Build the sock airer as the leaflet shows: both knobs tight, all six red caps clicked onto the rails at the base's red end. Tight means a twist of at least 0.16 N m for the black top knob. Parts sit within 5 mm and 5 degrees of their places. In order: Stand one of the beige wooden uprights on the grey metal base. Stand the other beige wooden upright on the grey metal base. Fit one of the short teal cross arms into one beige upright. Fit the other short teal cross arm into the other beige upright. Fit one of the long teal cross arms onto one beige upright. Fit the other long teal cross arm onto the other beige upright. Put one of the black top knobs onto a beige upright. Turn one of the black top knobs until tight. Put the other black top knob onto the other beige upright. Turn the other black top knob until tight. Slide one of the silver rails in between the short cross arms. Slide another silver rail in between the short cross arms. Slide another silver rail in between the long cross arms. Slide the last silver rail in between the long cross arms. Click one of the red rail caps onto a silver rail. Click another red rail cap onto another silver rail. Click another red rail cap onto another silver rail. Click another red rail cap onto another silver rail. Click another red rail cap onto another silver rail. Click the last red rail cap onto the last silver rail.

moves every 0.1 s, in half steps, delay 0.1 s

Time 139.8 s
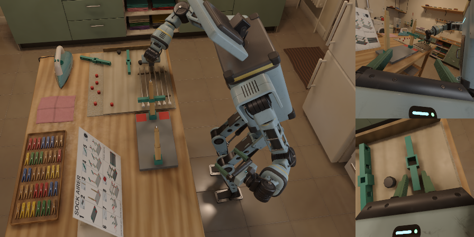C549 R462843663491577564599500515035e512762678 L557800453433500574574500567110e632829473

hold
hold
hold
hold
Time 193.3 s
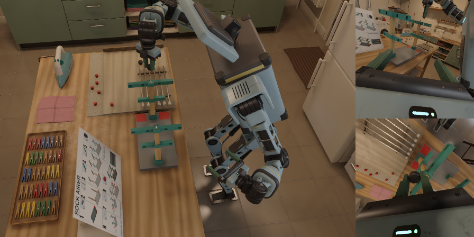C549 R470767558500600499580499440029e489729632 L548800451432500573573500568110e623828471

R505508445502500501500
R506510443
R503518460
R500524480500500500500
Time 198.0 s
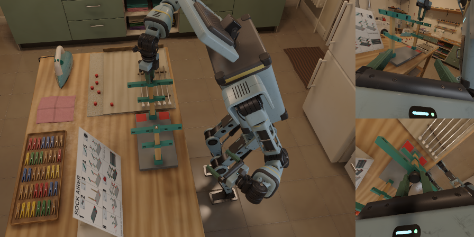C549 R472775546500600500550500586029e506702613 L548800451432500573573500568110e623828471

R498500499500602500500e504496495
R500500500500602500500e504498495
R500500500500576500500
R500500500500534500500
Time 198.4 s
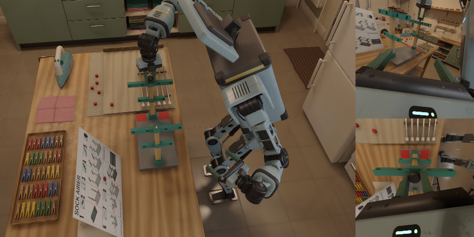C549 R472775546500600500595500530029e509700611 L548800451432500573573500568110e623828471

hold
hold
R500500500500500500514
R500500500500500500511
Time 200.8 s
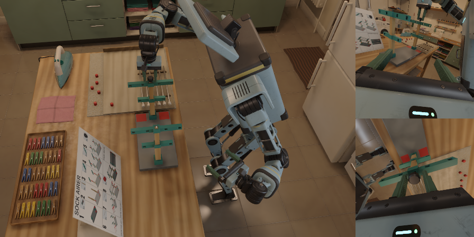C549 R472774546500600500401500486040e489727621 L548800451432500573573500568110e623828471

R500502500501392498500
R500500500501392498500
R501500498500390500500e496514500
R500500500500390500500
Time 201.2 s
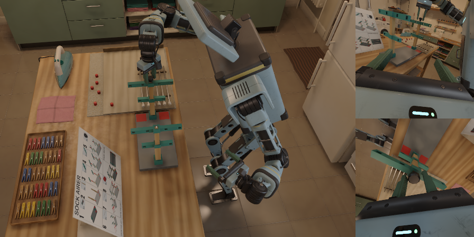C549 R472774546501600500442501419040e487732621 L548800451432500573573500568110e623828471

R500500500500392500500
R500502500500392500500
R500500500500392500500
R500500500500392500500e497508497
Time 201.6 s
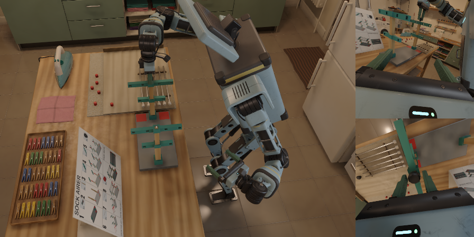C549 R472775546500600500519500402040e485735620 L548800451432500573573500568110e624828471

R500500500500400500500
R500500500500436500500
R500502500500476500500
hold
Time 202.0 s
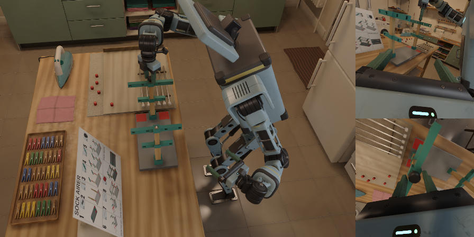C549 R472774546501600500570500429040e485738620 L548800451432500573573500568110e623828471

hold
R500500500500502500460
hold
hold
hold
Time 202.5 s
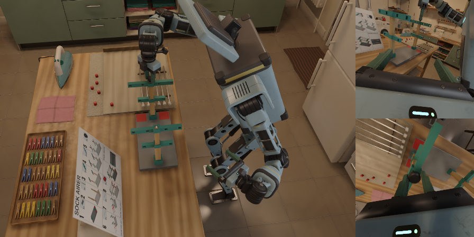C549 R472775546501600500570500429029e485738620 L548800451432500573573500568110e623828471

R500500500500508500500
R500500500500546500500e509470504
R500500500500586500500
R502500501500608500500
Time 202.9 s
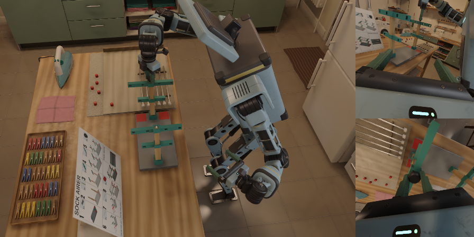C549 R472775546500600500560500420029e485735620 L548800451432500573573500568110e623828471

R500500500500612500500e508478502
R500500500501612498500
R500500500501612498500
R501500498500614500500
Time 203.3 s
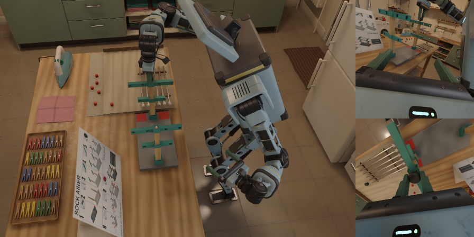C549 R472775546501600500483501401029e487730621 L548800451432500573573500568110e623829471

R500500500500612500500e511474501
R500500500500612500500
R500500500498612499500
R501500498498610499500
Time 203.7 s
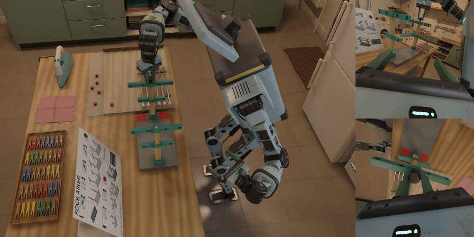C549 R472775546501600501415501447029e489725621 L548800451432500573573500568110e623828471

R500500500500608500500
R501500498500608500500
R500500500500612500500
R500500500498612499500
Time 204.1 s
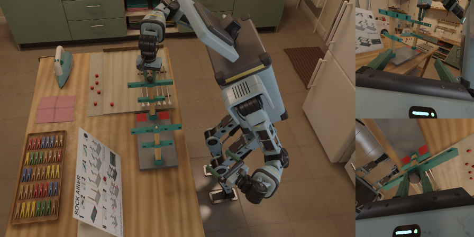C549 R472775546500600500403500525029e491721621 L548800451432500573573500568110e623828471

R500500500498612499500
R501500498498612499500
R501498498498612499500e519470493
R501498498498612499500
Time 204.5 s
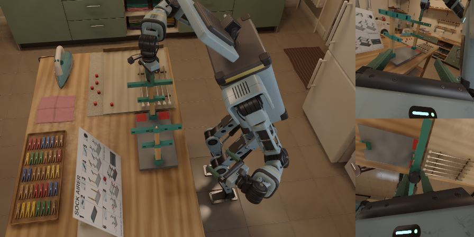C549 R472775546500600500453500589029e494717620 L548800451432500573573500568110e623828471

R501498498498612499500
R500498500498612499500e523470489
R500498500498612499500
R500498500498614499500
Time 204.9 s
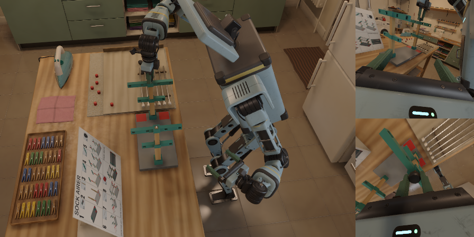C549 R472775546500600500534500594029e499710618 L548800451432500573573500568110e623828471

R499498497500608500500
R498498499500570500500
R500498500500528500500
hold
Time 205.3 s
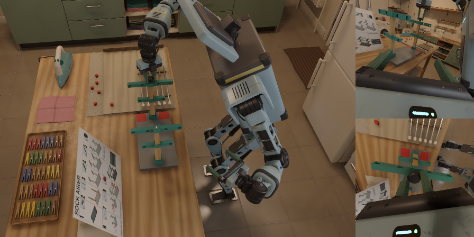C549 R472775546500600500587500549029e503705615 L548800451432500573573500568110e624829471

hold
hold
hold
R500498500500500500515
R500500500500500500511
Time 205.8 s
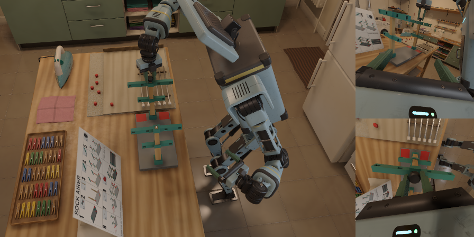C549 R472775546500600500588500547029e503705615 L548800451432500573573500568110e623829471

R500500500
hold
R500502500500480500500e487512509
R500502500500438500500e460544524
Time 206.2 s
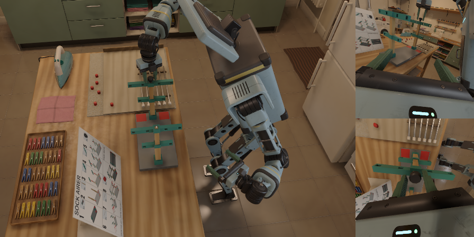C549 R472775546500600500588500547040e503705615 L548800451432500573573500568110e624829471

R500500500500406500500
R497502501500396500500
R500498500500394500500
R502500501500394500500
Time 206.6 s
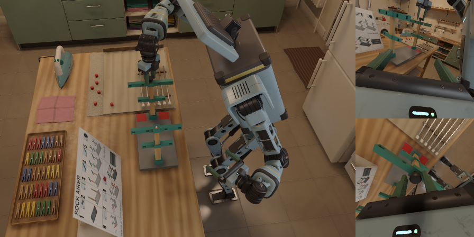C549 R472775546500600500547500588040e496713619 L548800451432500573573500568110e623828471

R500500500500394500500
R500502500500394500500
R500502500500396500500
R500500500500394500500
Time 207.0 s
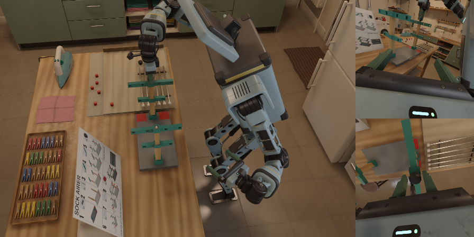C549 R472775546501600500471500596040e492720620 L548800451432500573573500568110e623828471

R500500500500394500500e490520502
R500500500500394500500e497506501
R500500500500394500500
R500500500500394500500
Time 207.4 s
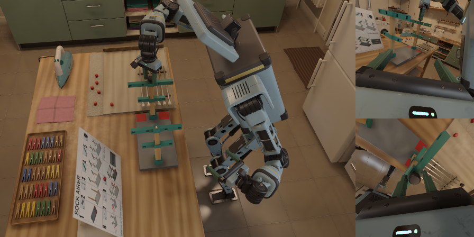C549 R472775546501600500412500547040e490724621 L548800451432500573573500568110e623828471

R500502500500396500500
R500500500500396500500e492518498
R500500500500394500500
R500500500500394500500
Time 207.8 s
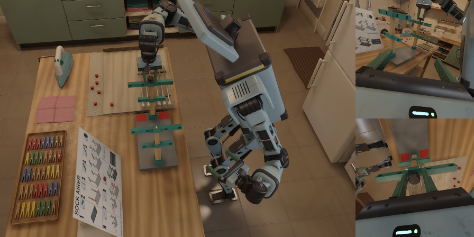C549 R472775546500600501404500471040e488728621 L548800451432500573573500568110e623828471

R500500500500394500500
R500500500500394500500e495514497
R500500500502394501500
R500500500502394501500
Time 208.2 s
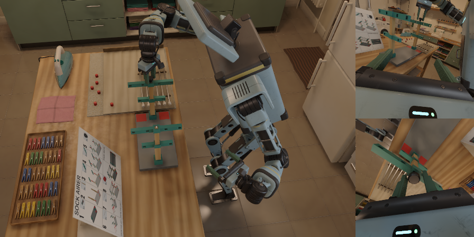C549 R472775546500600500453500411040e487732621 L548800451432500573573500568110e624829471

R500502500500394500500
R500502500500394500500
R500500500500394500500e496510498
R500500500500394500500
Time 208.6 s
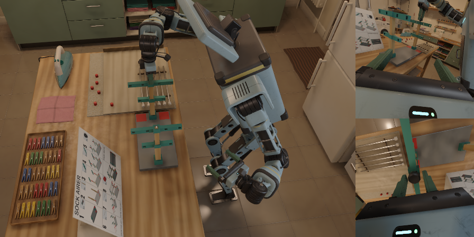C549 R472775546500600500530500405040e485736620 L548800451432500573573500568110e624829471

R500500500500414500500
R500502500501454498500
hold
hold
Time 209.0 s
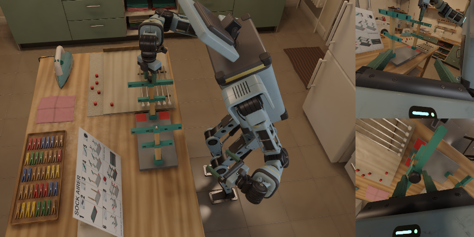C549 R472775546500600500578500438040e485738620 L548800451432500573573500568110e623828471

R500500500502500501460
hold
hold
hold
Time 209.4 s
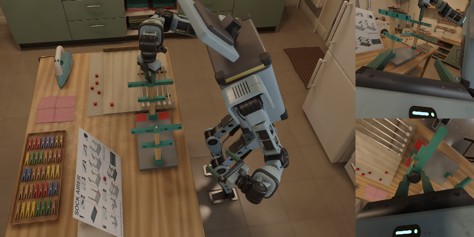C549 R472775546500600501579500438029e485738620 L548800451432500573573500568110e623828471

R500500500500506500500
R500500500500542500500
R500500500500586500500
R500500500500608500500
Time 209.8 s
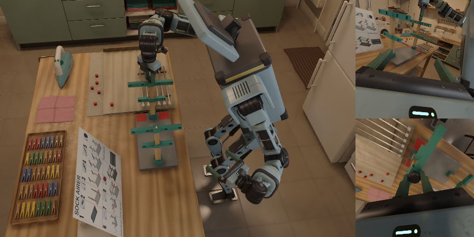C549 R472775546500600501570501429029e485738620 L548800451432500573573500568110e623828471

R500500500500612500500e507478503
R500500500500612500500
R502500501500612500500
R500500500498612499500
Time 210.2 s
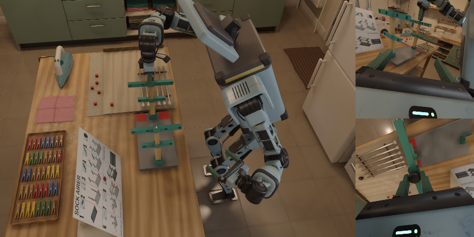C549 R472775546501600501497501400029e486734620 L548800451432500573573500568110e624829471

R500500500498612499500
R501500498500612500500e508478502
R501500498500612500500
R501500498500612500500
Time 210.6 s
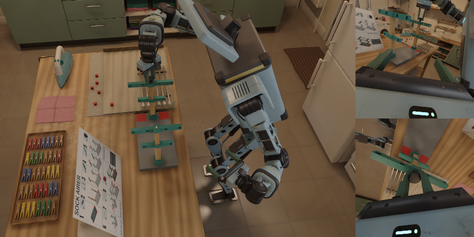C549 R472775546501600501423501436029e487730621 L548800451432500573573500568110e623828471

R500500500500612500500
R500500500500612500500e512476503
R500500500498612499500
R500500500498612499500
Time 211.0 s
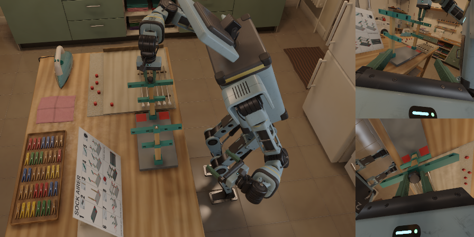C549 R472775546501600500401501514029e489726621 L548800451432500573573500568110e623828471

R500500500500612500500
R501500498500612500500e515470496
R501500498500612500500
R500500500498612499500
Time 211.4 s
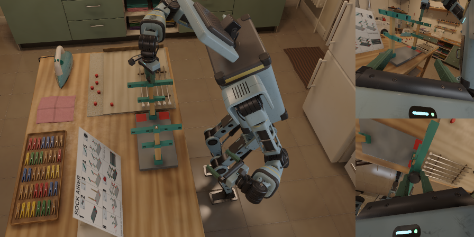C549 R472775546501600500443501582029e492720621 L548800451432500573573500568110e623828471

R498500499498610499500
R499500497498612499500e521468492
R501500498498612499500
R501500498498614499500
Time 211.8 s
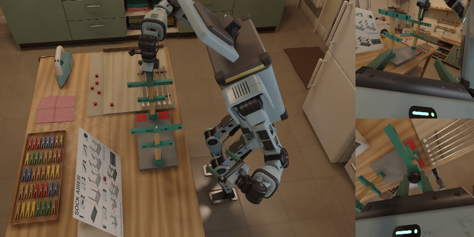C549 R472775546500600500523500597029e496714619 L548800451432500573573500568110e623828471

R500500500498606499500
R498500499500568500500
R498500499500528500500
hold
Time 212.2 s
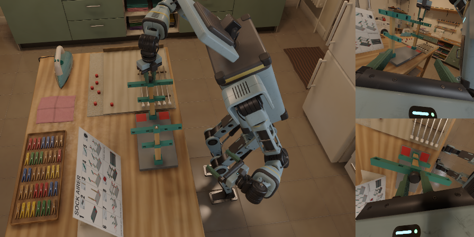C549 R472775546500600500581500559029e499709618 L548800451432500573573500568110e623828471

hold
R500500500500500500515
R500500500500500500511
hold
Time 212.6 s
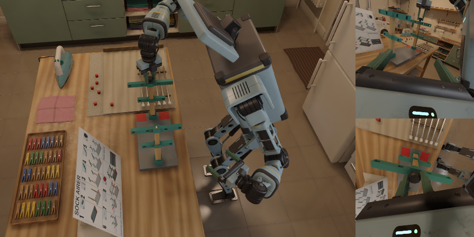C549 R472775546500600500582500557035e500709617 L548800451432500573573500568110e623828471

hold
R500500500500494500500
R500500500500460500500e482524511
R500500500499420502500
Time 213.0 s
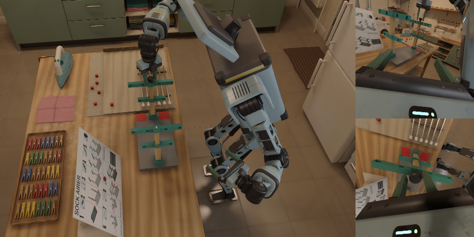C549 R472775546500600500581500558040e499709617 L548800451432500573573500568110e623828471

R499502502500400500500
R500500500500396500500
R500500500500396500500
R500500500500396500500
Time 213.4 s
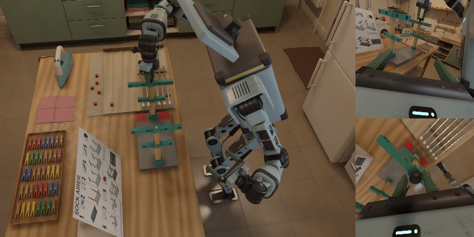C549 R472775546500600499528500596040e494716620 L548800451432500573573500568110e623828471

R500502500500396500500
R500502500499396502500
R500500500499396502500e490518502
R500500500502396501500
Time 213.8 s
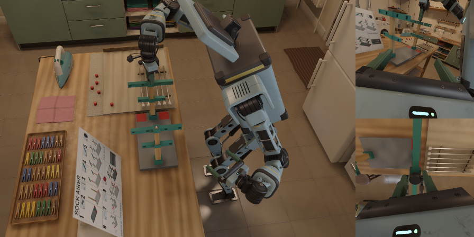C549 R472775546501600499452501588040e491722621 L548800451432500573573500568110e623828471

R500500500502396501500e496508498
R500502500500394500500
R500500500500396500500
R502500501500396500500
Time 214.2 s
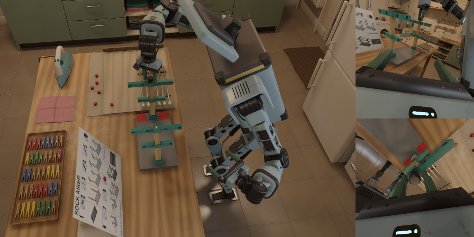C549 R472775546500600500404500529040e489725621 L548800451432500573573500568110e623828471

R500500500500396500500
R500500500500396500500e494516499
R500500500500396500500
R500500500500396500500
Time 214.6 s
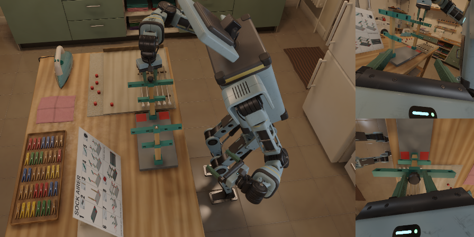C549 R472775546501600500411500453040e487730621 L548800451432500573573500568110e623828471

R500502500500396500500
R500502500500396500500e496510498
R500500500499396502500
R500498500499394502500
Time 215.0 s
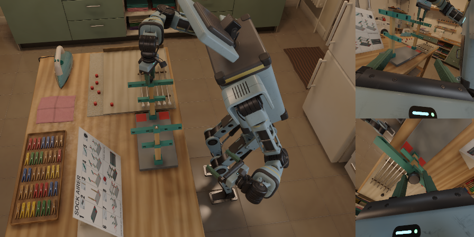C549 R472775546501600500469500405040e486734621 L548800451432500573573500568110e624829471

R500500500502394501500
R500502500502396501500
R500500500500396500500
R500500500500400500500
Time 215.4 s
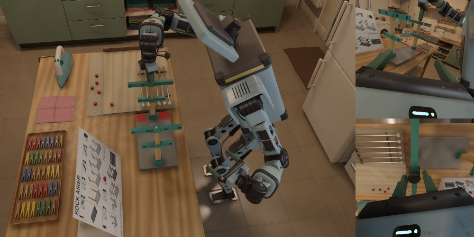C549 R472775546500600500545500411040e485737620 L548800451432500573573500568110e623829471

R500500500500434500500
hold
hold
R500500500502500501500
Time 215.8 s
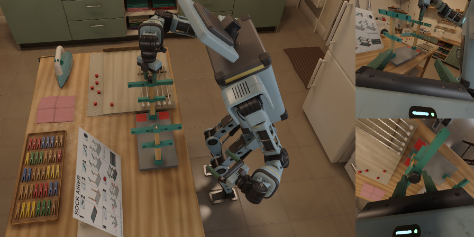C549 R472775546500600499582500443040e484740620 L548800451432500573573500568110e623829471

hold
R500500500500500500460
hold
hold
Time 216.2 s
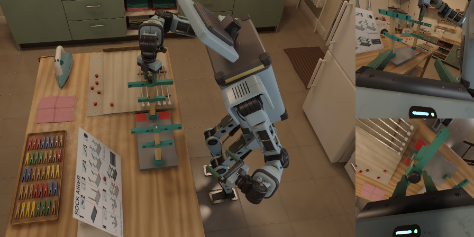C549 R472775546500600500582500443040e484739620 L548800451432500573573500568110e623829471

hold
hold
hold
R500500500500506500500
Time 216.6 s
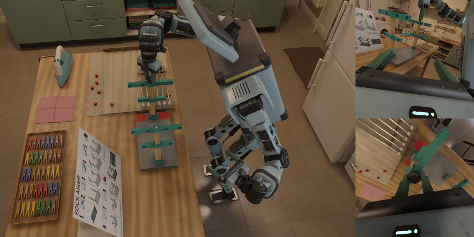C549 R472775546500600500582500443029e484739620 L548800451432500573573500568110e623829471

R500500500500542500500e504486502
R500500500500584500500
R500500500500608500500
R500500500498612499500
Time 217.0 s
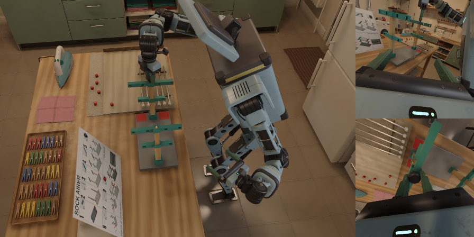C549 R472775546500600500560500420029e485737620 L548800451432500573573500568110e623828471

R500500500498612499500
R500500500498610499500e505482503
R501500498498612499500
R501500498498612499500
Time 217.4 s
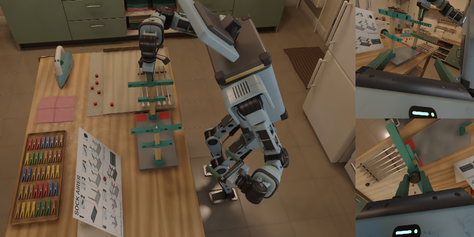C549 R472775546500600501482501402029e486734620 L548800451432500573573500568110e623828471

R501500498498612499500
R498500499498612499500e509478509
R498500499498614499500
R500500500497612501500
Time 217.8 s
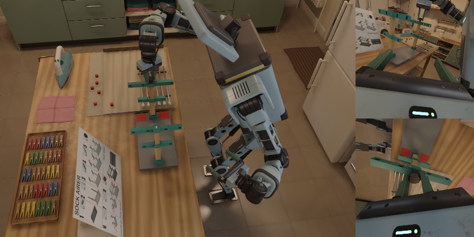C549 R472775546501600501415501448029e487730621 L548800451432500573573500568110e623828471

R501500498499610502500
R500500500500612500500e511476501
R500500500500612500500
R500500500498612499500
